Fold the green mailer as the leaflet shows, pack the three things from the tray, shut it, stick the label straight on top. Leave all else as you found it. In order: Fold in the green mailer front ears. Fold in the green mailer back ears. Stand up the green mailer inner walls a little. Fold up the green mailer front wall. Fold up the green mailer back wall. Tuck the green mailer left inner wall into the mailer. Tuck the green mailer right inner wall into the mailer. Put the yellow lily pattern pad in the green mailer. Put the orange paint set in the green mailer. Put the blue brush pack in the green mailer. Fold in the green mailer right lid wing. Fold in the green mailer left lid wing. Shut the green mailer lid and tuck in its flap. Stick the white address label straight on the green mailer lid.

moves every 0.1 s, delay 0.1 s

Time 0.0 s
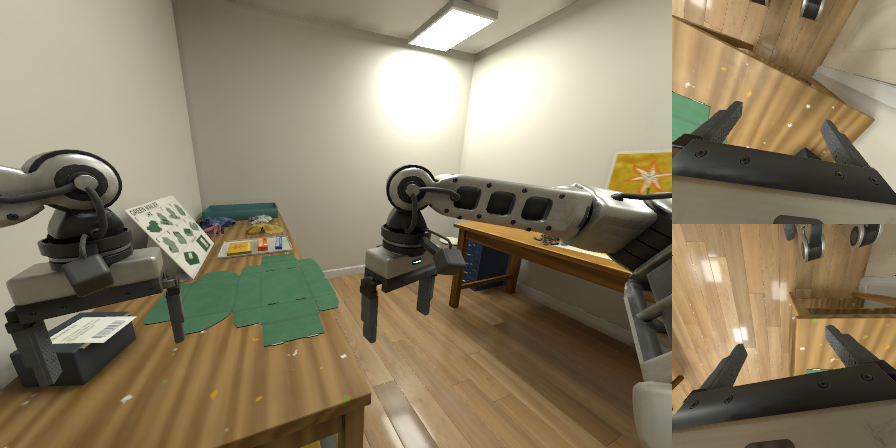C513 R525560329500600500415500448110e594517311 L432556310500600500415500447110e399514247 E468514

hold
E490506
E466521
E433542
E401562
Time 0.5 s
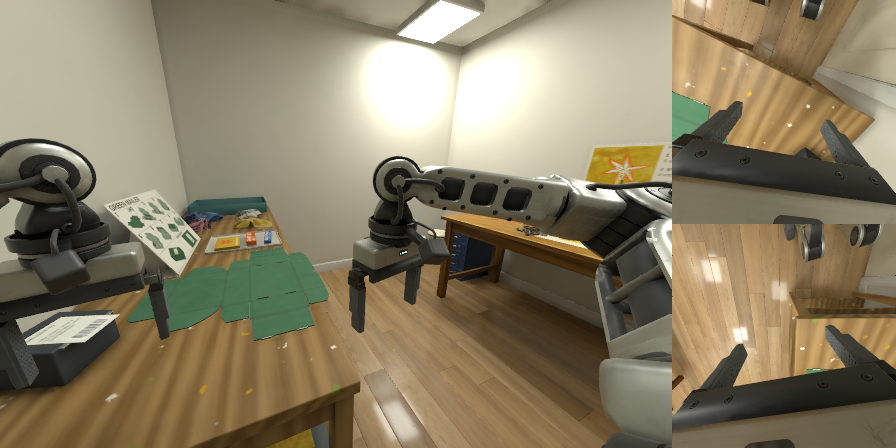C516 R517559331500600500419500441110e587516318 L425555305500600500419500441110e398513239 E464517

E379575
E372579
E382573
E408557
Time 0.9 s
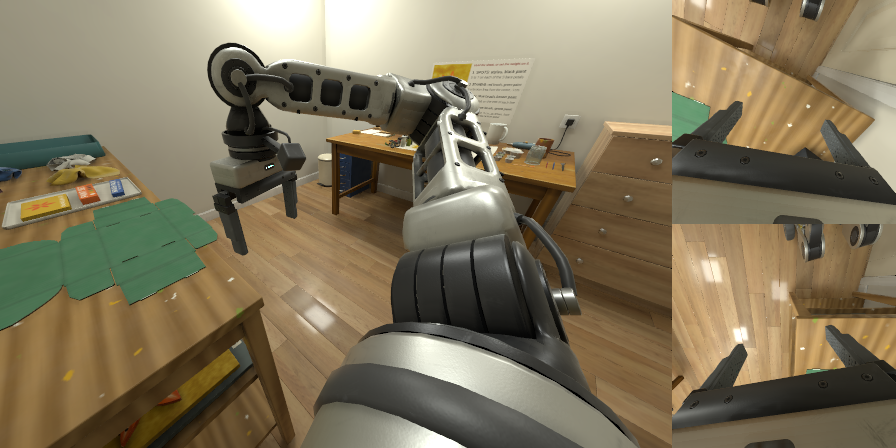C534 R464552328500600500458500409110e532509351 L397549261500600500458500409110e405506190 E435535

E444535
hold
hold
hold
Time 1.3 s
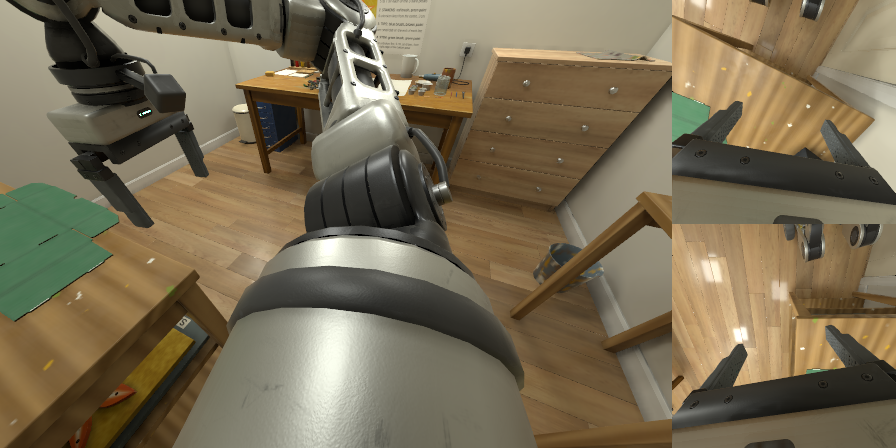C543 R441549318500600500482500402110e500506357 L393545236500600500482500402110e418503169 E420544

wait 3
E501500
E515500
E541501
E574502
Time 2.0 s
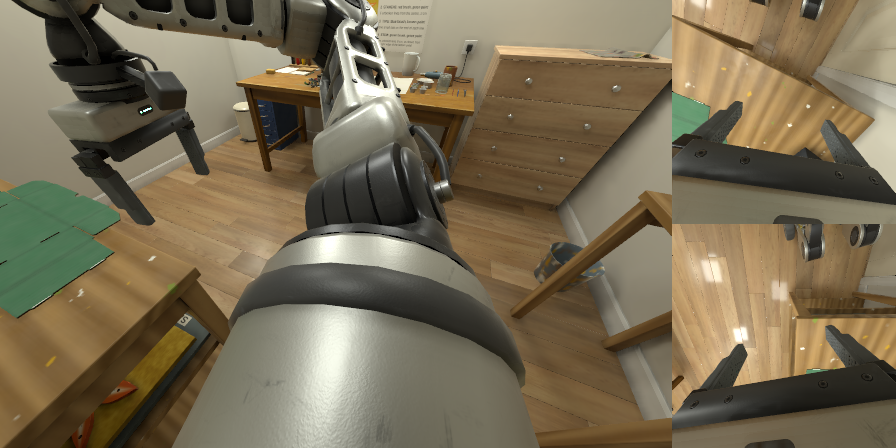C543 R443549320500600500480500402110e504506357 L393545239500600500480500402110e417503171 E422544

E605503
E630503
E645504
E649504
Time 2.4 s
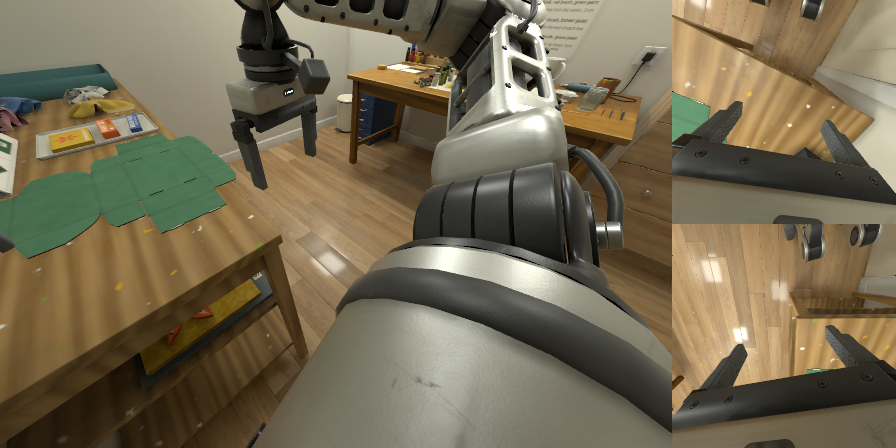C544 R480548334500600500445500417110e550506347 L403545277500600500445500416110e400503206 E444545

E642504
E624503
E596503
E561502
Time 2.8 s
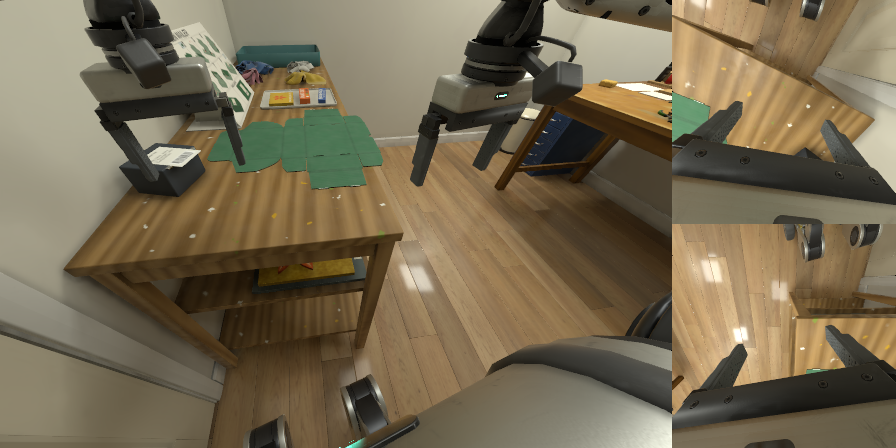C545 R549548324500600500405500470110e611506290 L454545328500600500405500470110e407502275 E483546

hold
hold
hold
hold
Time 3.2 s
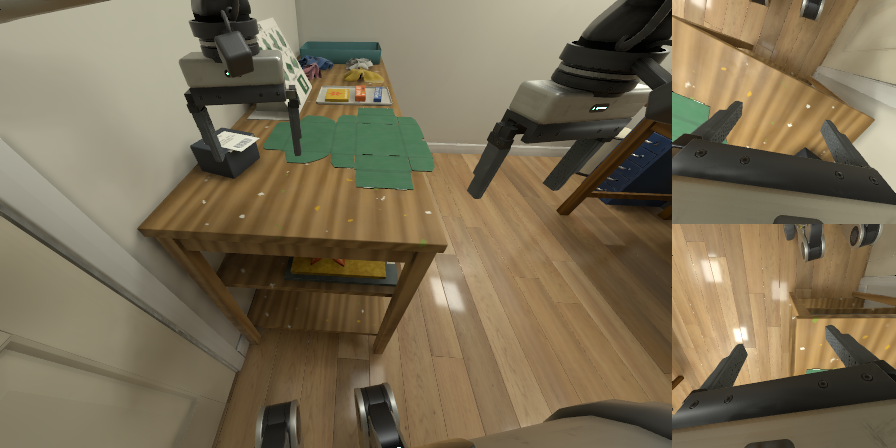C545 R563548316500600500401500485110e619505272 L469545334500600500401500485110e414502289 E491546

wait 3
R499500500
R496500500500501502500
R491501499499503504500
R486501499498505506500
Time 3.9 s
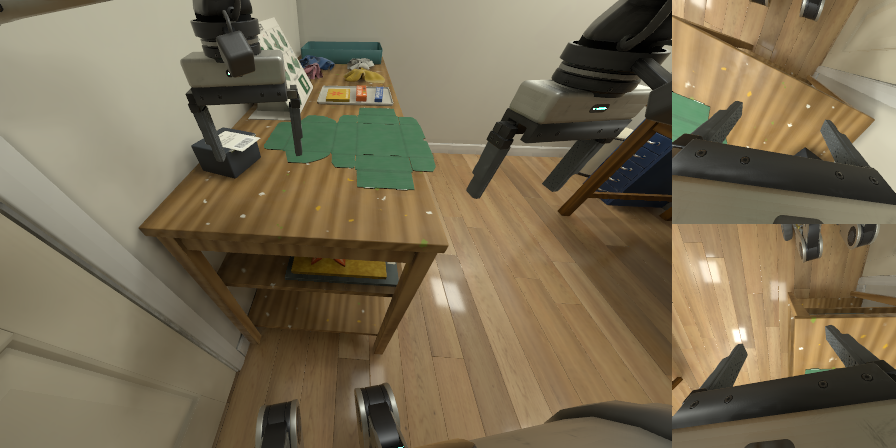C545 R561548315498600500401498486110e619505272 L469545334500600500401500485110e415502289 E492546

R481500499498506509500
R475499498497508511500
R470498497496510513500
R465496498494513516500e497496503
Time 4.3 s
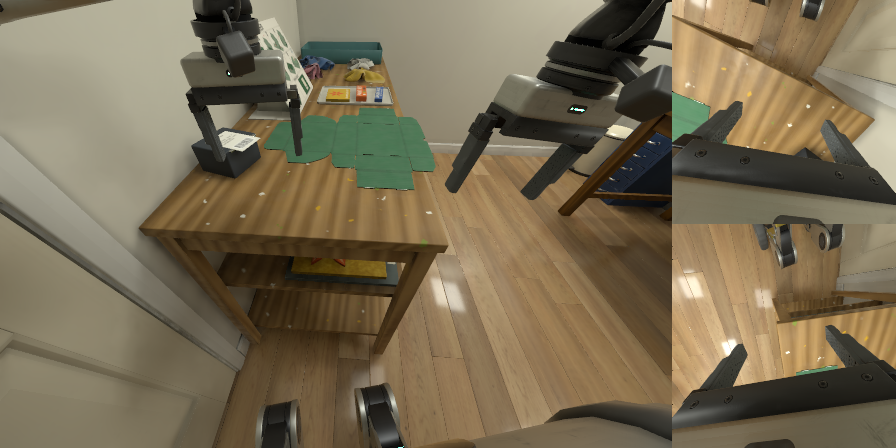C545 R552548315484599496401484497110e618505273 L469545334500600500401500485110e415502289 E492546

R461493497492515518500
R457489497490517520500
R454486497486520521500
R452481498483522522500e495497507
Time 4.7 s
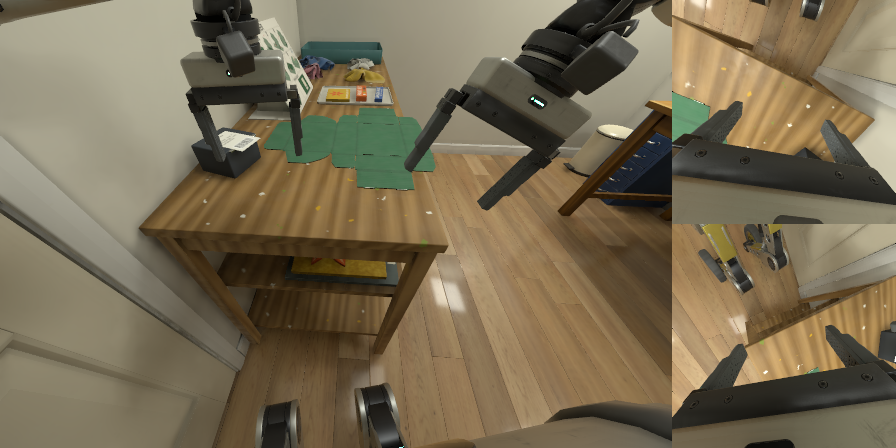C545 R534544313456589491412459524110e616504276 L469545334500600500401500485110e415502289 E492546

R451476501480524523500e495497507
R451471504476526524500e494498508
R453467509472528525500
R456463514468529525500
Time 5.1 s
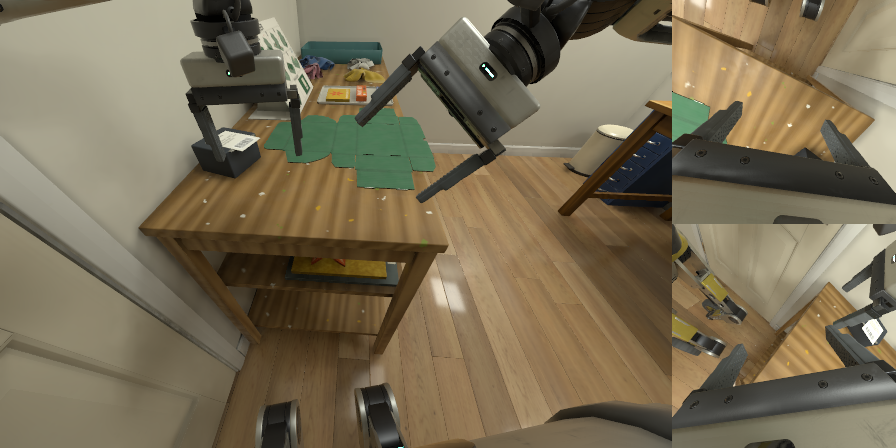C545 R513533314425565488446450568110e614503279 L469545334500600500401500485110e415502289 E492546

R461461520464530525500
R467462528460531525500
R473465535456531525500
R480471542453531525500
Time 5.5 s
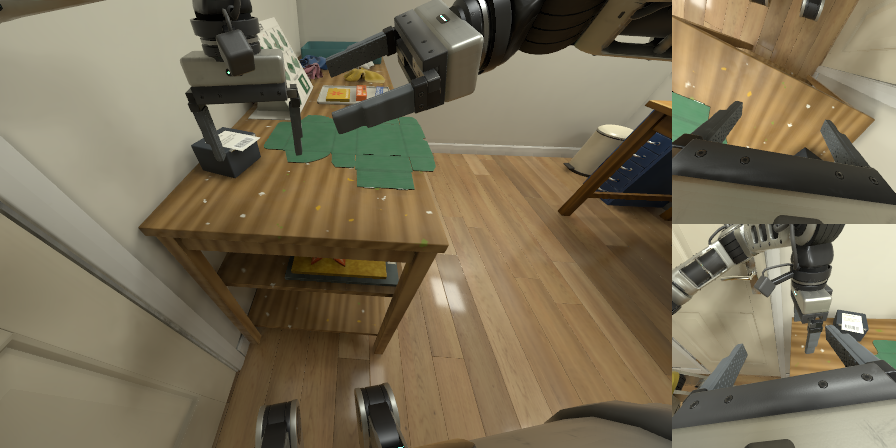C545 R497517324404529502499490599110e611503284 L469545334500600500401500485110e415502289 E492546

R488478548451531525500
R496488552449532525500
R503498554448532525500
R507507551448532525500
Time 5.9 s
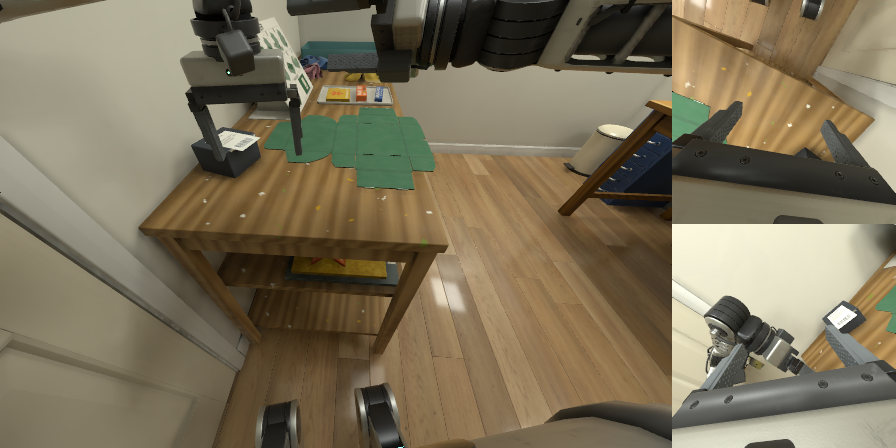C545 R492509345407507536531565569110e606503289 L469545334500600500401500485110e415502289 E492546

R511514546449532524500
R513519538451531524500
R514522528454531524500
R513525518455531522500
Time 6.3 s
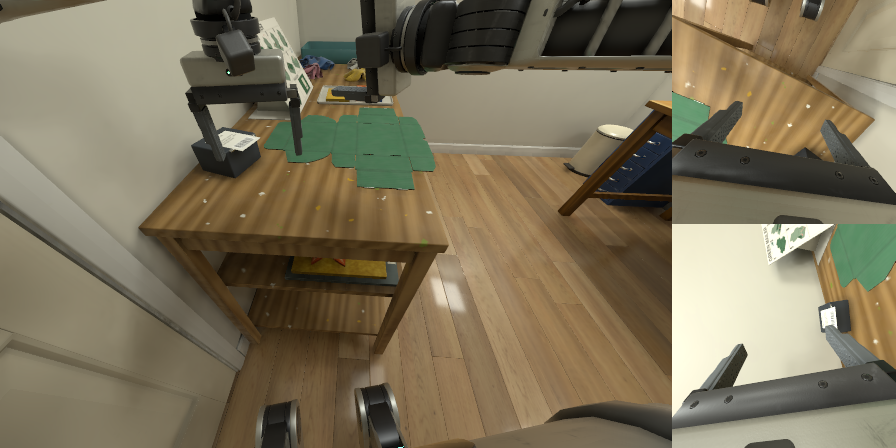C545 R497516364429517568513599490110e602503294 L469545334500600500401500485110e415502289 E492546

R512527508457530520500
R511530497459529517500
R511533487460529514500e486499510
R510533479462528510500e486500510
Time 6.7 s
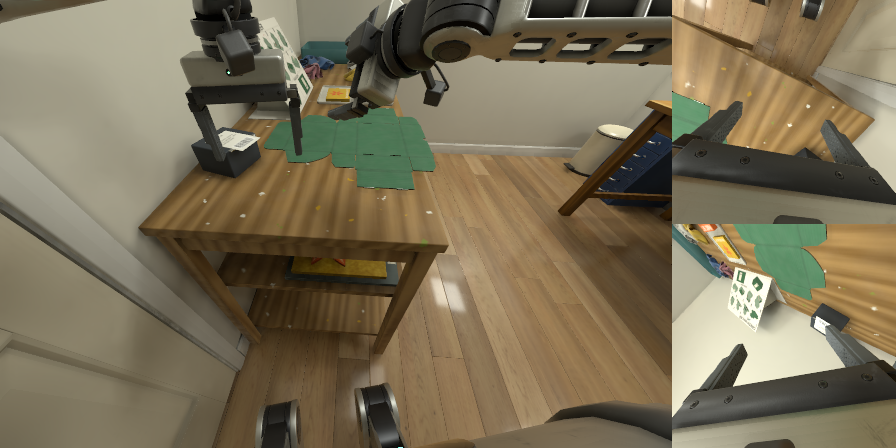C545 R502528366453547575469570436110e596502298 L469545334500600500401500485110e415502289 E492546

R510532472465527507500e487500509
R512528469468527504500e488500508
R514524468470526502500e490502507
R517521471472524500500e492504506
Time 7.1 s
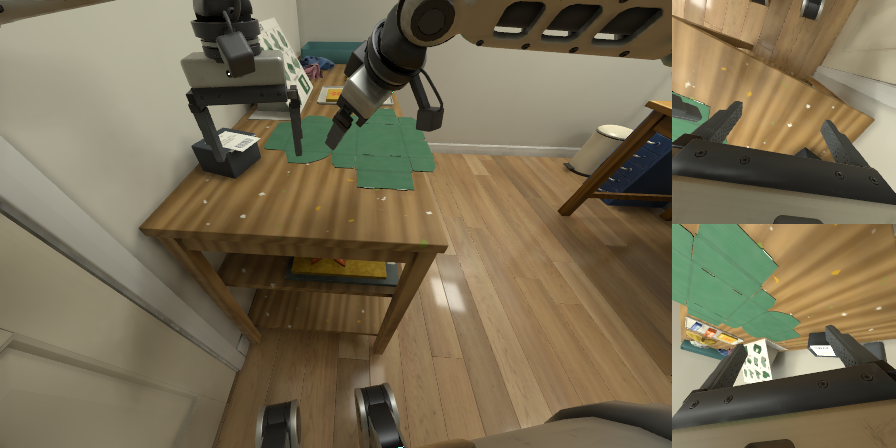C545 R507542353475579556435529430110e591503302 L469545334500600500401500485110e415502289 E492546

R521517476475523499500e496509506
R523514482477523499500e499513506
R525513487480522499500e501514504
R526512491482521498500e503515503
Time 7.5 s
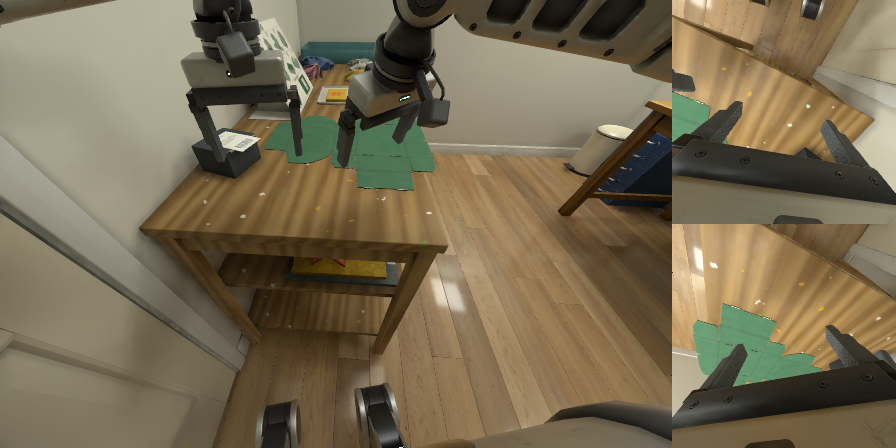C545 R516549343491595529413507451110e589507305 L469545334500600500401500485110e415502289 E492546

R526510495484519498500e505516502
R524508497486516498500e504515502
R520508497489513499500e506514500
R516506497492511499500e504510500
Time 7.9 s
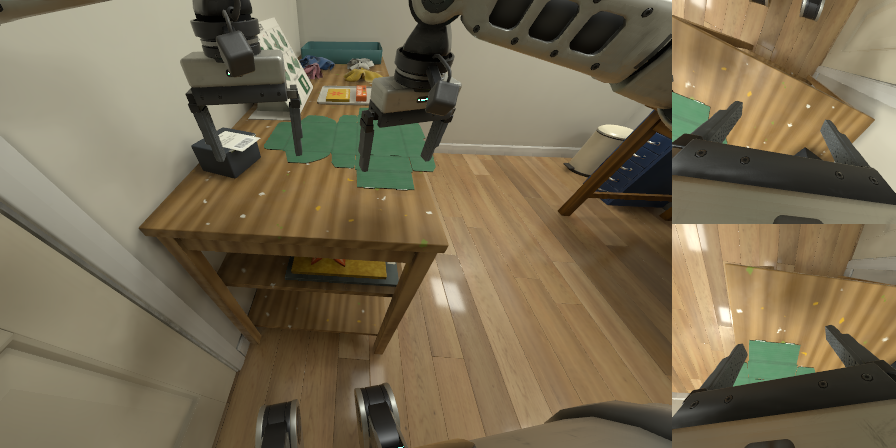C545 R527553341498600508403500475110e591513306 L469545334500600500401500485110e415502289 E492546

R512504498494508499500
R506502499496504499500
R502501499
R500500500
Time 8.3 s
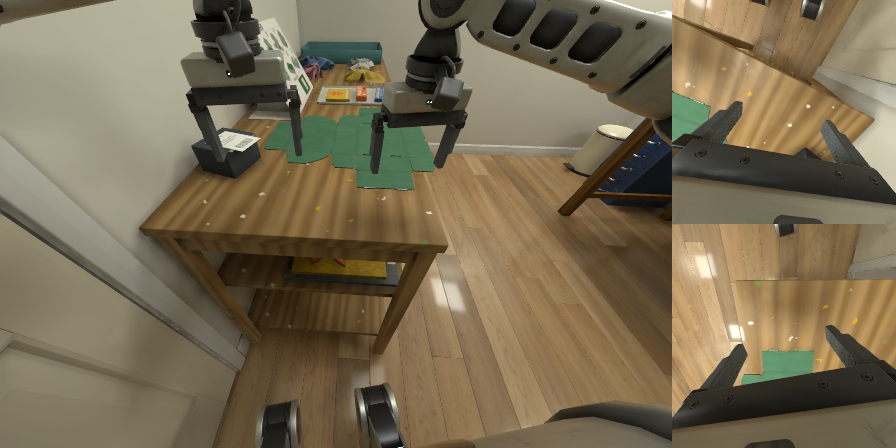C545 R531554340500600500401500485110e592516305 L469545334500600500401500485110e415502289 E492546

hold
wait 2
B500500497
B500500492
B500500485
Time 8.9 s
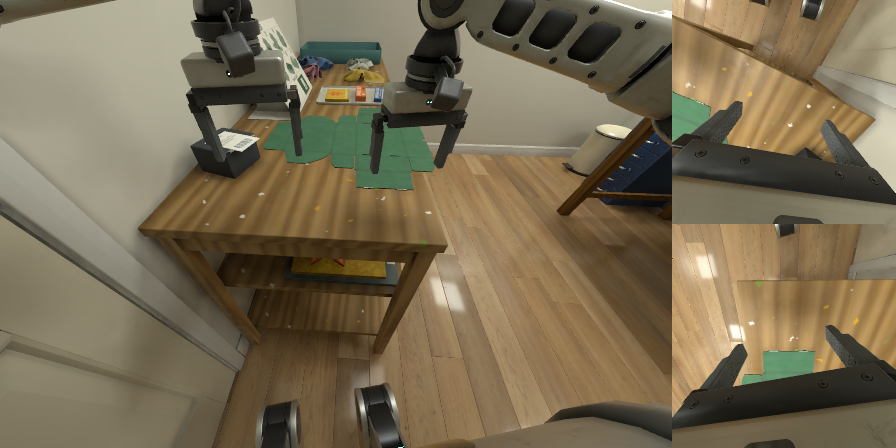C545 R531554340500600500401500485110e592516306 L469545334500600500401500485110e414502288 E492546

B500500477
R501500500 L501500500 B500500470
B500500464
B500500458
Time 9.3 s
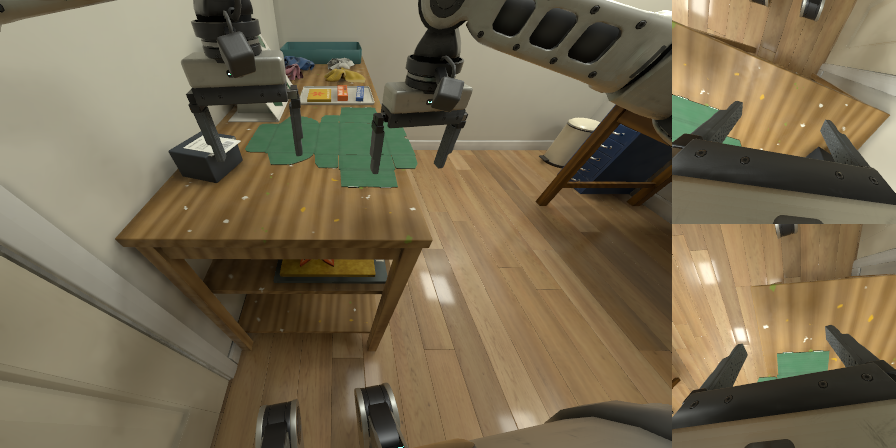C545 R532554340500600500401500485110e591516307 L470545334500600500401500485110e414502288 E492546

B500500452
B500500447
B500500441
B500500436
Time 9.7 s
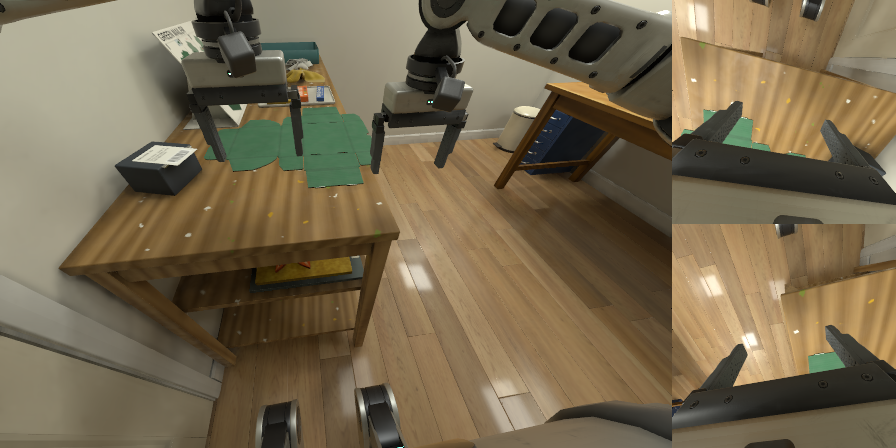C545 R532554340500600500401500485110e590516307 L470545334500600500401500485110e413502287 E492546

R501500499500501500500 L501500500 B500500432
B500500429
B500500425
R500500500 B500500422
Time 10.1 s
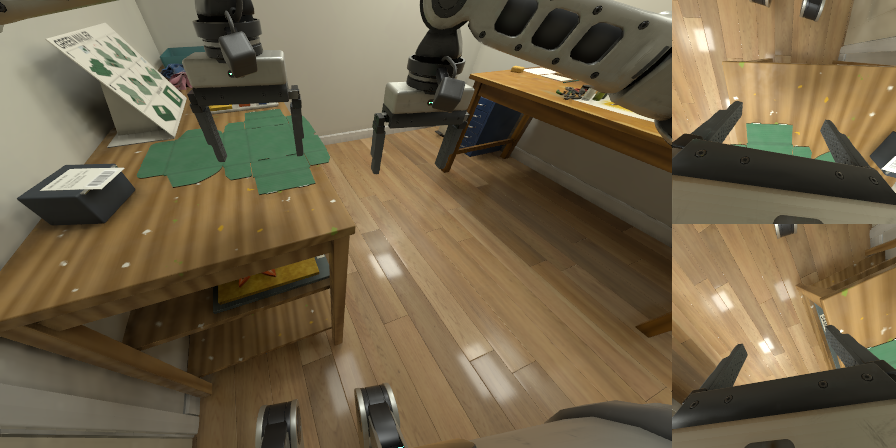C545 R532554340500600500401500486110e590516308 L470545334500600500401500485110e413502286 E492546

B500500420
B500500418
B500500417
B500500417
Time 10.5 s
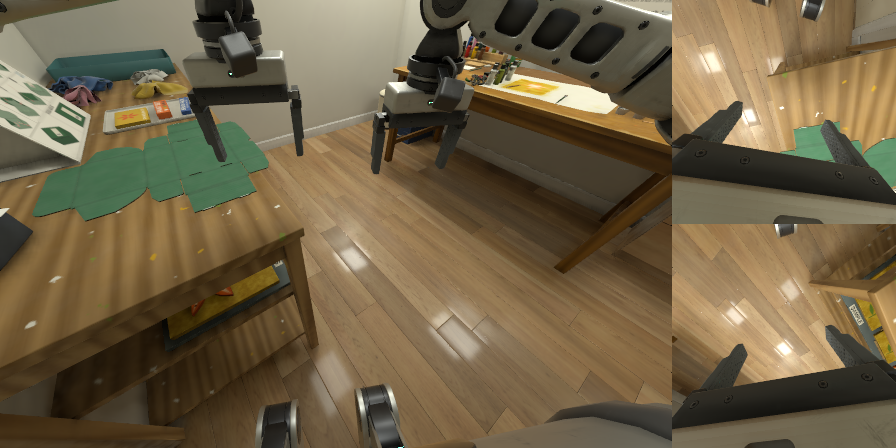C545 R532554340500600500401500486110e590516308 L470545334500600500401500485110e413502286 E492546

B500500418
R500500500 B500500418
B500500419
B500500421
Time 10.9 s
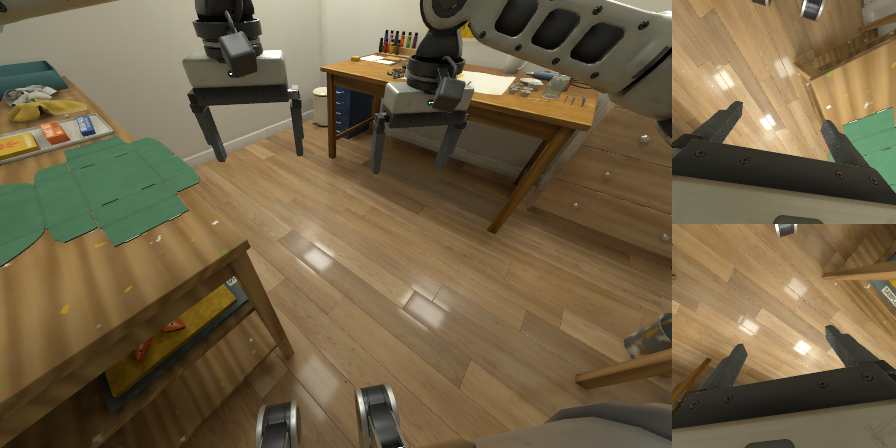C545 R532554340500600500401500486110e590516308 L470545334500600500401500485110e413502286 E492546

B500500424
B500500427
B500500431
B500500435
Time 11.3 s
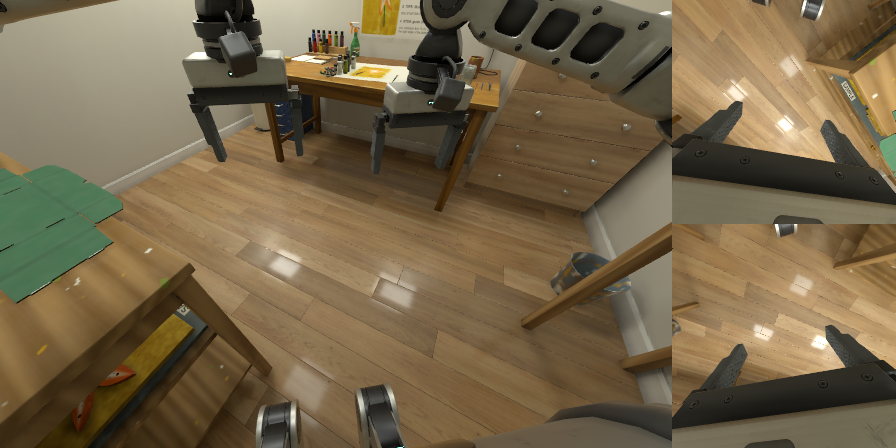C545 R532554340500600500401500486110e590516308 L470545334500600500401500485110e413502287 E492546

B500500439
B500500444
R499500500 B500500450
B500500456
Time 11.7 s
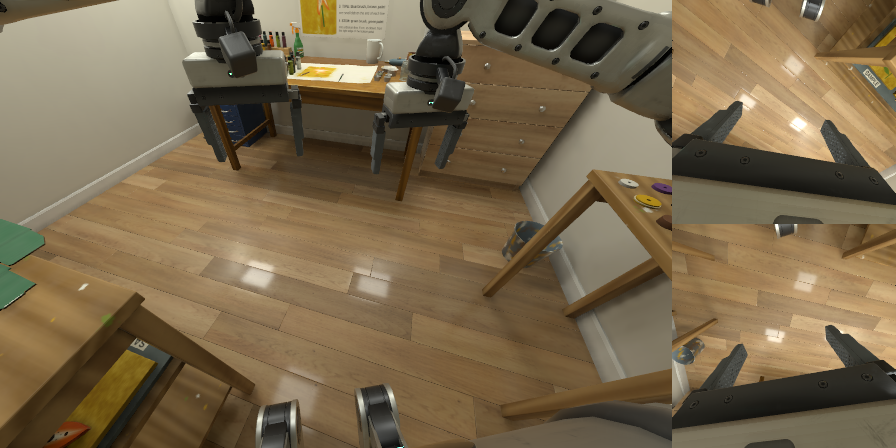C545 R532554340500600500401500486110e591516307 L470545334500600500401500485110e414502287 E492546

L499500500 B500500462
B500500469
B500500475
B500500482
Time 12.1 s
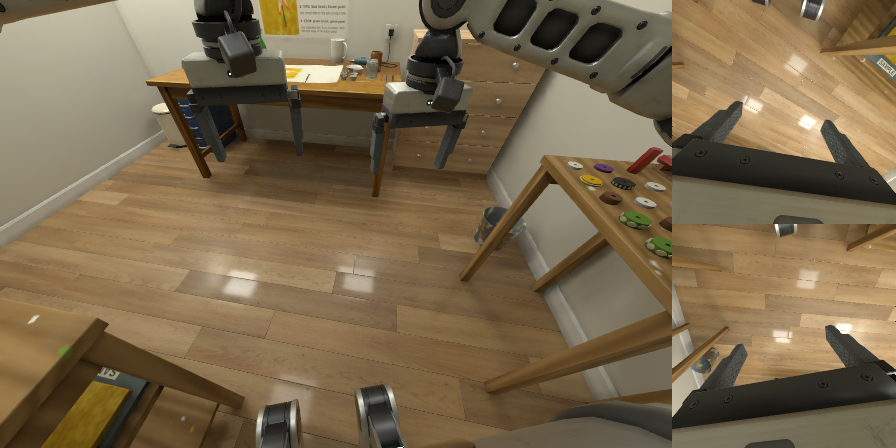C545 R532554340500600500401500486110e592516306 L470545334500600500401500485110e414502288 E492546

R499500501500499500500 L499500500 B500500489
hold
R499500500 B506500499
B516500500
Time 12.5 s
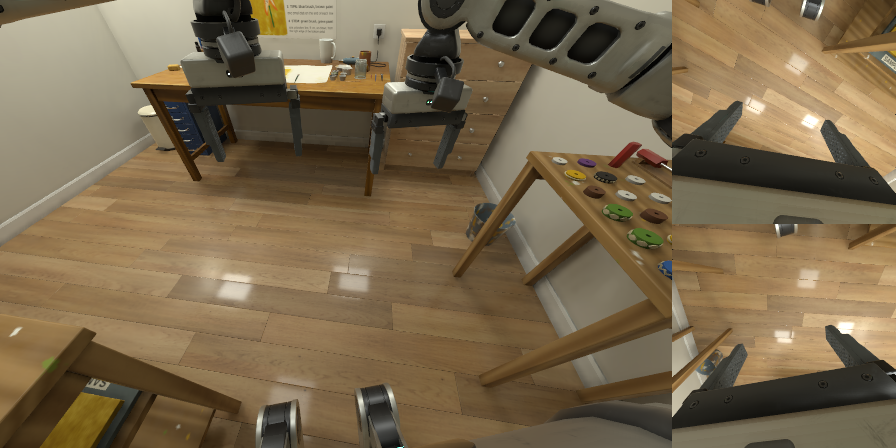C545 R531554340500600500401500485110e592516305 L469545334500600500401500485110e415502289 E492546

B528500500
B538500500
B547500500
B554500500
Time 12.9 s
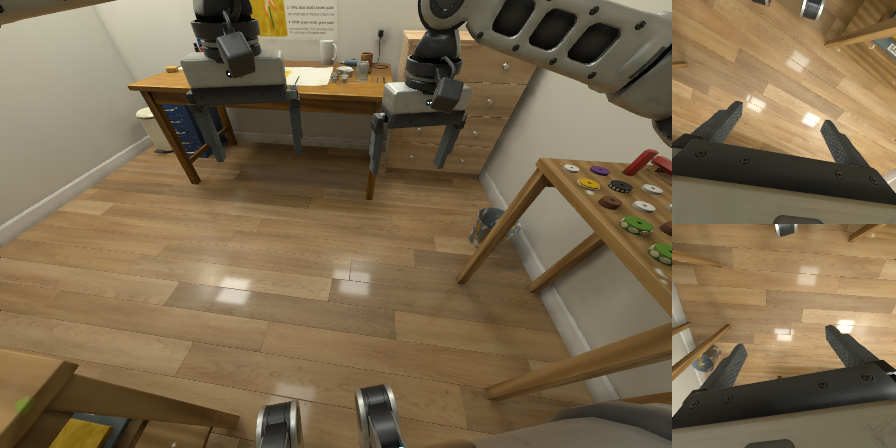C545 R531554340500600500401500485110e593517303 L469545334500600500401500485110e415502286 E492546

B560500500
B563500499
B565500499
B565500500
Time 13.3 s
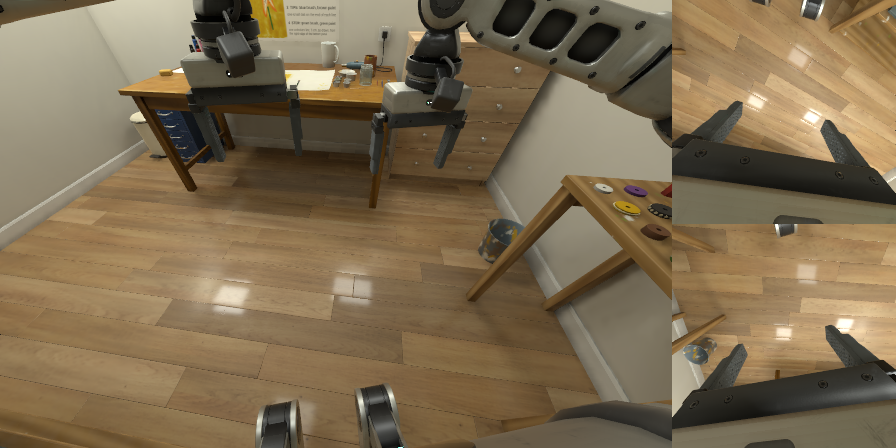C545 R531554340500600500401500485110e593516302 L469545334500600500401500485110e415502285 E492546

B562500500
B557500500
B551500500
B543500500
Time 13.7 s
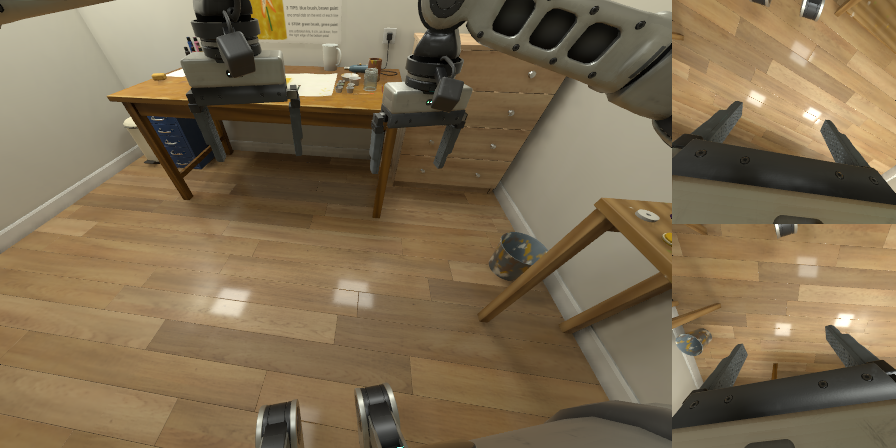C545 R531554340500600500401500485110e593516303 L469545334500600500401500485110e415502286 E492546

B534500500
B523500500
B512500500
B504500501
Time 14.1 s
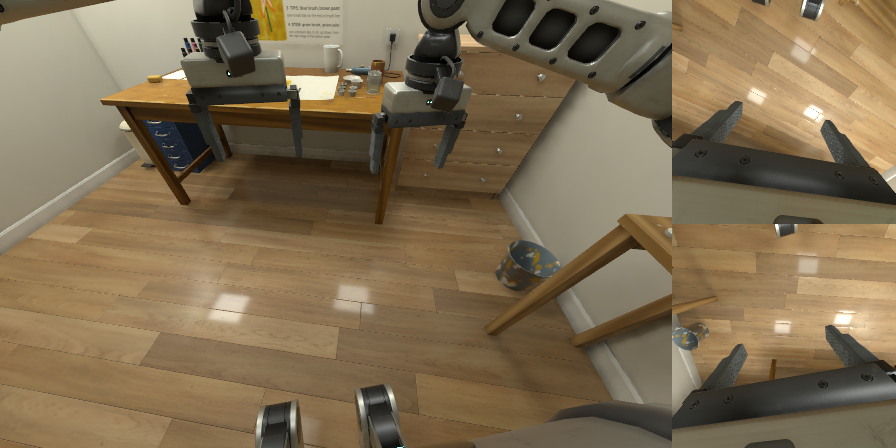C545 R531555340500600500401500485110e592516305 L469545334500600500401500485110e415502288 E492546

B504500504
B509500509
B516500515
B521500520
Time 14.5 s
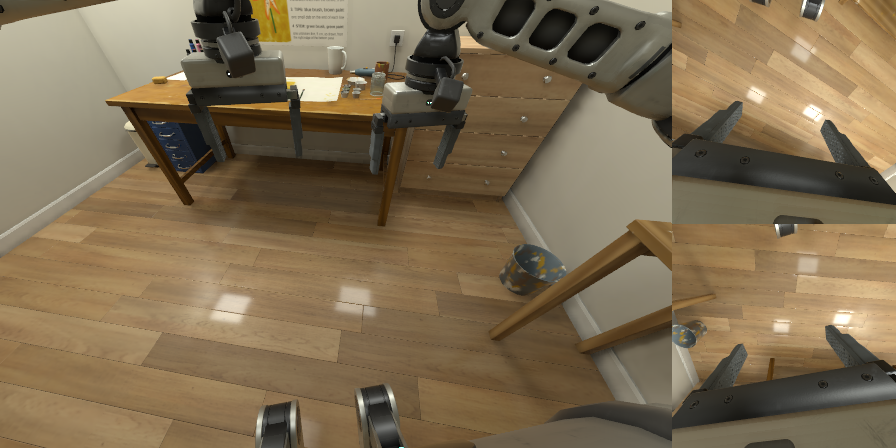C545 R531554340500600500401500485110e593516304 L469545334500600500401500485110e415502289 E492546

B526501524
L499500500 B531501528
B536501533
B540501538
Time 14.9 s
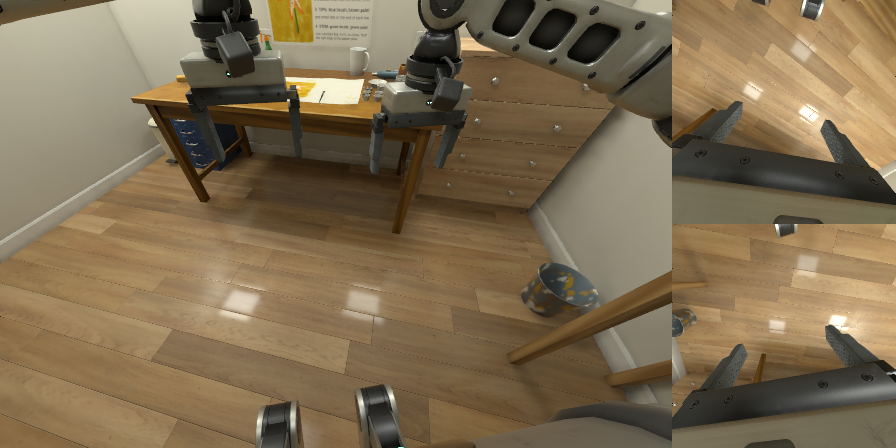C545 R531554340500600500401500485110e594516302 L469545334500600500401500485110e416502288 E492546

R499500500 B544502542
B547502545
R499500501 B551502549
B555502552
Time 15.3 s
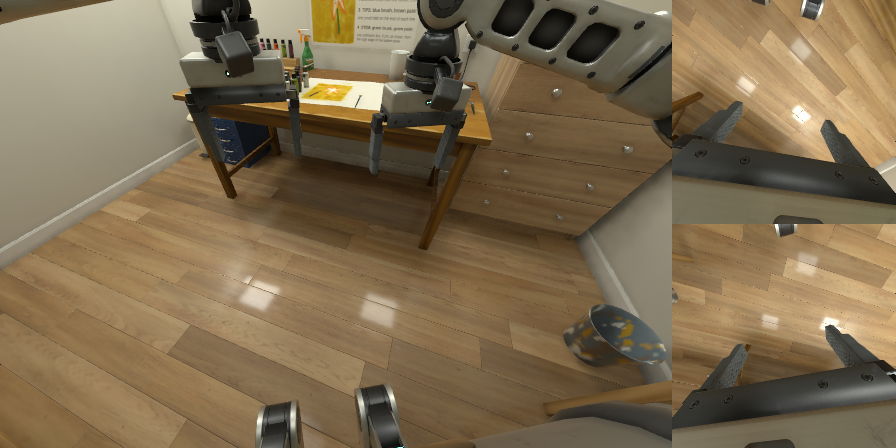C545 R531554340500600500401500485110e594516301 L469545334500600500401500485110e416502288 E492546

B559503555
B562504558
B564504561
L499500500 B566504564
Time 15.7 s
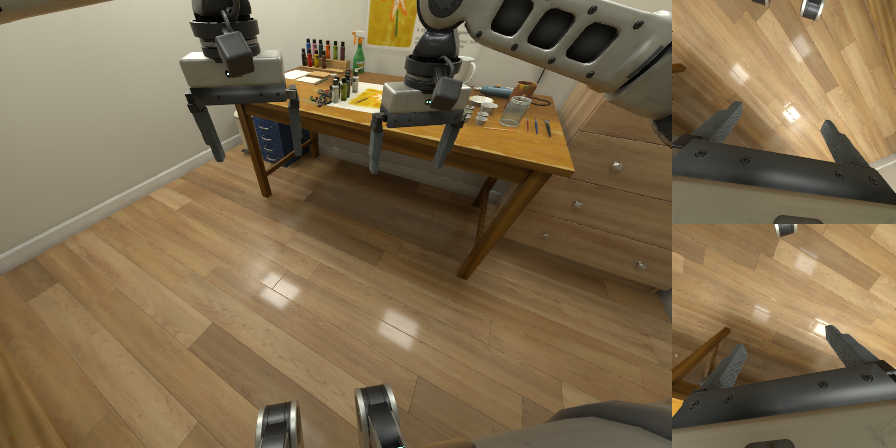C545 R531554340500600500401500485110e594516300 L469545334500600500401500485110e416502287 E492546

B568504566
B570504567
B572504568
B573505569
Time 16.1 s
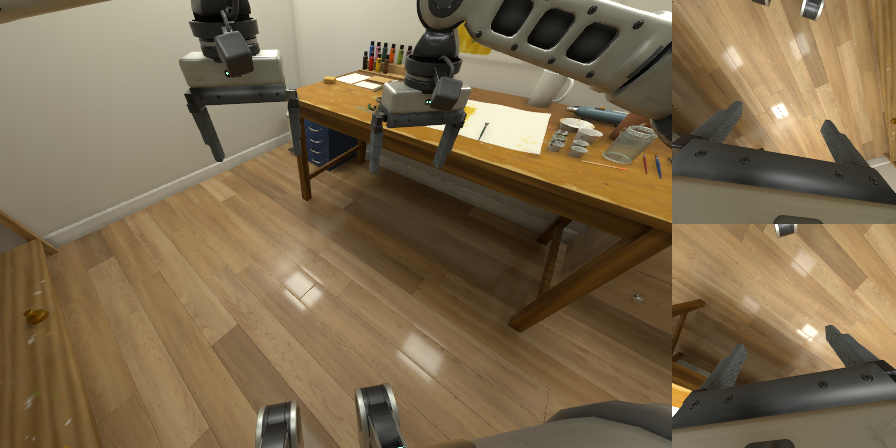C545 R531554340500600500401500485110e594516299 L469545334500600500401500485110e416502287 E492546

R499500500 B574505570
B574505570
B573505570
B572505569
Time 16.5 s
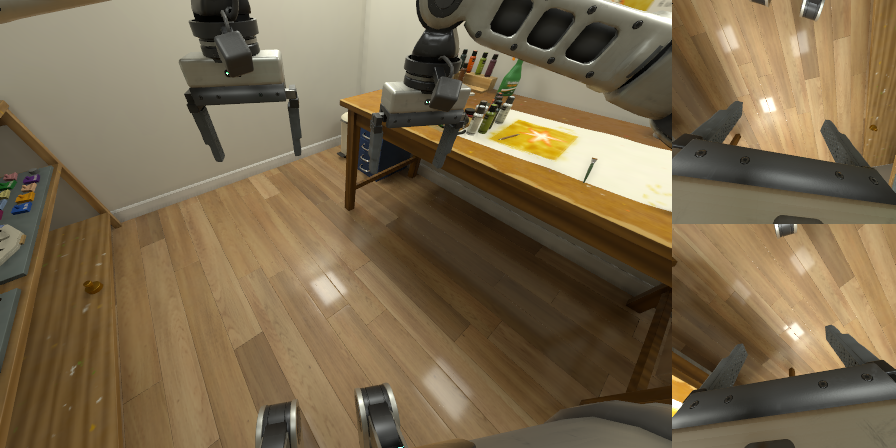C545 R531554340500600500401500485110e594516299 L469545334500600500401500485110e416502287 E492546

B572504568
B571504567
B569504566
B567504564
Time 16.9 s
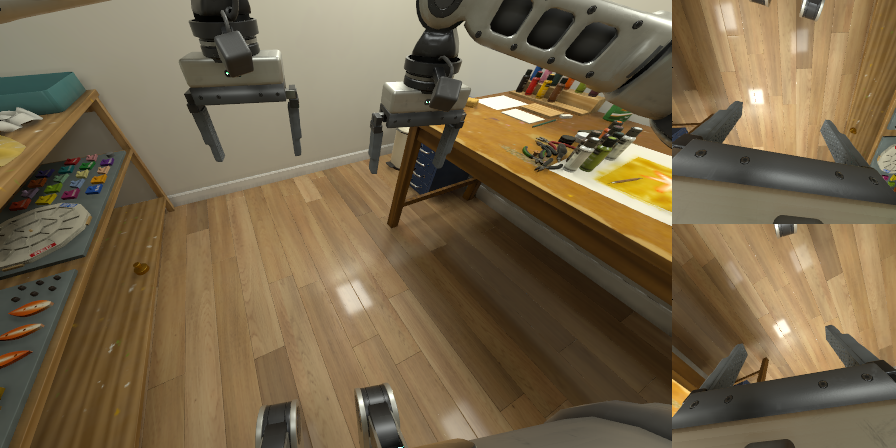C545 R531554340500600500401500485110e594516299 L469545334500600500401500485110e416502287 E492546

B565504562
B563504560
B560503557
B556503553
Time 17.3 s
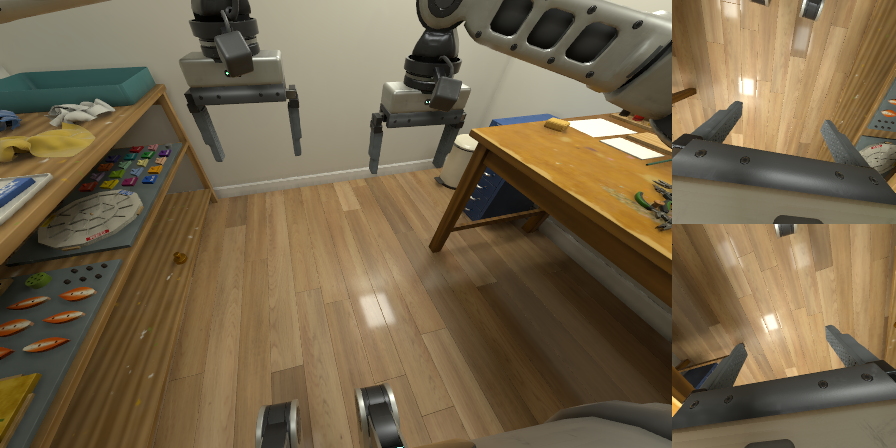C545 R531554340500600500401500485110e594516300 L469545334500600500401500485110e416502287 E492546

B552502550
B549502547
B545502543
B541502539
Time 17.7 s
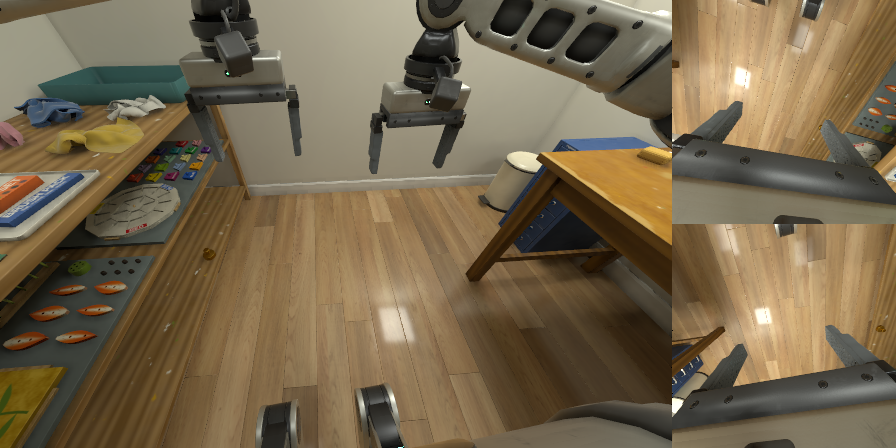C545 R531554340500600500401500485110e594516302 L469545334500600500401500485110e416502287 E492546

R501500499 B536501535
B532501530
L501500500 B527500525
B522500521
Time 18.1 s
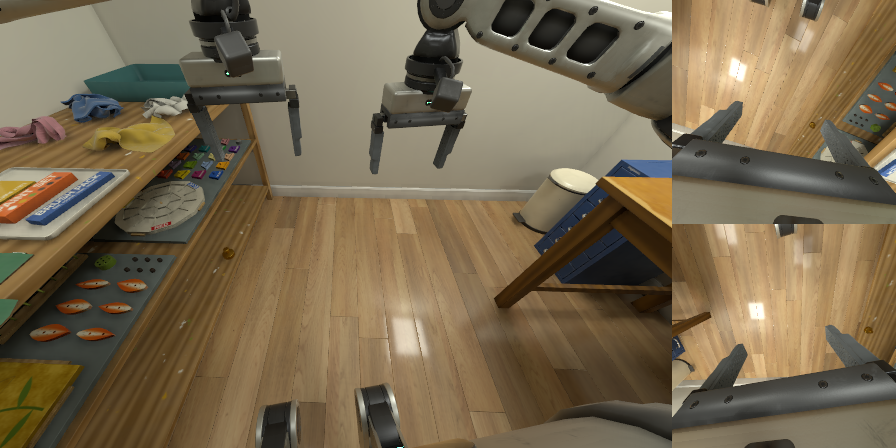C545 R531555340500600500401500485110e593516303 L469545334500600500401500485110e415502288 E492546

B517500516
L501500499 B512500511
B507500507
hold
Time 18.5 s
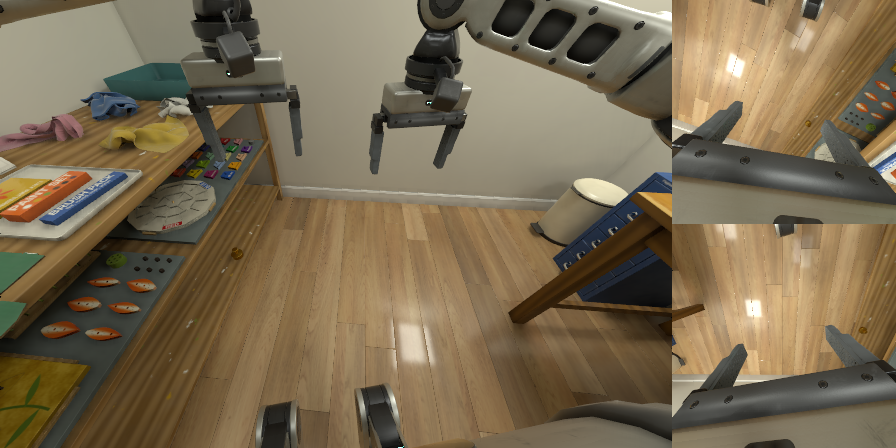C545 R531555340500600500401500485110e592516305 L469545334500600500401500485110e415502288 E492546

hold
hold
R501500500
hold
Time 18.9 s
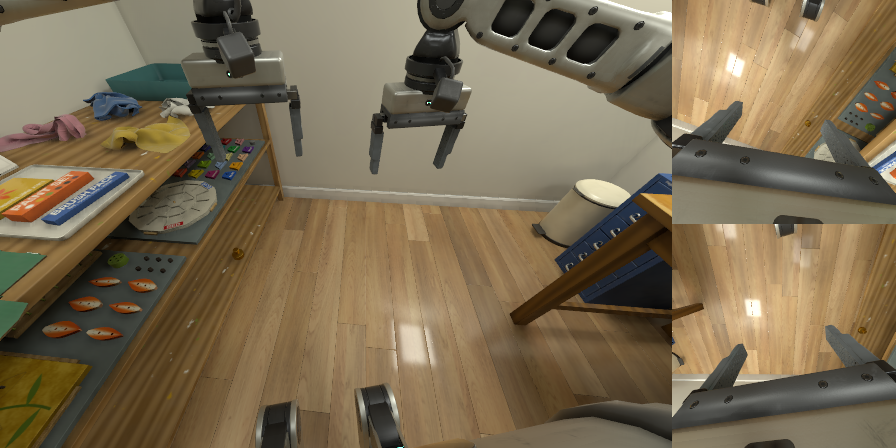C545 R531555340500600500401500485110e592517306 L469545334500600500401500485110e415502289 E492546

hold
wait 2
L502500499500499499500
L505501498499498497500
L509501496498497495500
